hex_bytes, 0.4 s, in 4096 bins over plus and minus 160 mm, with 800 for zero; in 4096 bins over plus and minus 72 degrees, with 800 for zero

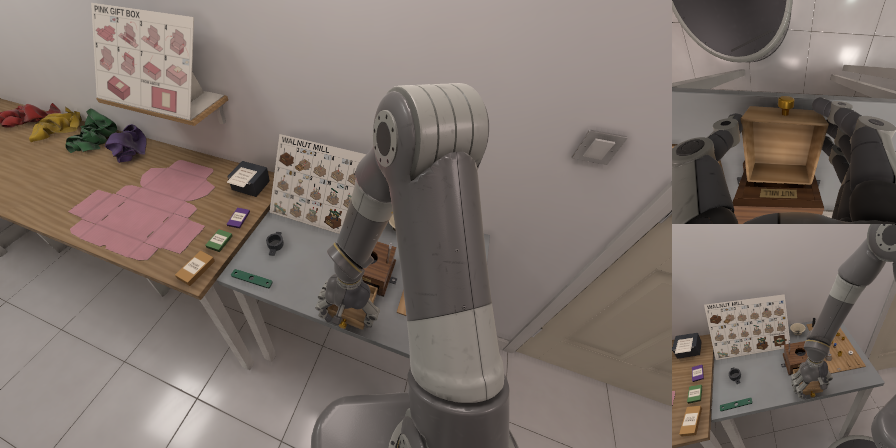R 32 846 422, 0 100 0, -93 0 37, 107, tips 0 -65 176, 30 46 178, 0 65 178, -30 64 178. Base. Camera 900, 0 74 67, 100 0 0

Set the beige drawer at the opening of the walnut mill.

75B7CF7F58077F07E465C800800800800800800800800800800800800800800800
